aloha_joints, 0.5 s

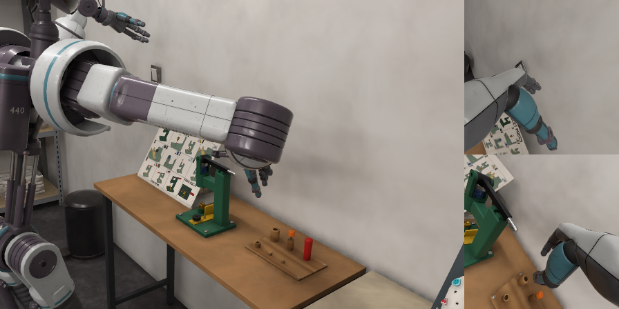R joints 67 91 -82 130 23 -38 59, 534 -421 216, 24 -11 -96, 95 22 22, 27, tips 21 26 153, 22 91 155, 9 55 93. L joints 61 43 -4 106 61 -85 104, 756 337 645, 48 -84 -27, -71 -55 44, 119, tips 21 14 152, 30 -130 154, 6 -130 154. Torso joints 549. Base. Camera -735 -1159 837, 78 53 -33, 57 -82 5
[1.057, 0.757, -0.062, 1.854, 1.063, -1.483, 1.809, 1.00, 0.021, 0.014, 0.152, 0.030, -0.130, 0.154, 0.006, -0.130, 0.154, 1.170, 1.593, -1.429, 2.264, 0.394, -0.659, 1.026, 0.22, 0.021, 0.026, 0.153, 0.022, 0.091, 0.155, 0.009, 0.055, 0.093, 0.549, 0.000, 0.000, 0.000]

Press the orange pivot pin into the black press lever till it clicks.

[1.057, 0.757, -0.062, 1.853, 1.063, -1.483, 1.809, 1.00, 0.021, 0.013, 0.152, 0.030, -0.130, 0.154, 0.006, -0.130, 0.154, 1.091, 1.572, -1.469, 2.156, 0.155, -0.619, 0.823, 0.22, 0.021, 0.025, 0.153, 0.022, 0.091, 0.155, 0.009, 0.055, 0.093, 0.549, 0.000, 0.000, 0.000]
